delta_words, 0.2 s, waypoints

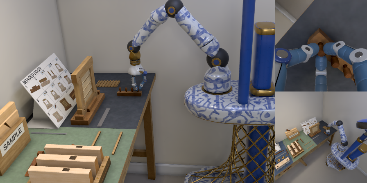R -65 857 1846, 1 100 0, -100 1 -9, 9, tips 0 -12 146, 11 6 146, -11 6 146. Base. Camera 908, -3 43 90, 100 8 0

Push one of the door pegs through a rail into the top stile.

R up 3 close 9t500510495i487493493m514493492 B500500500
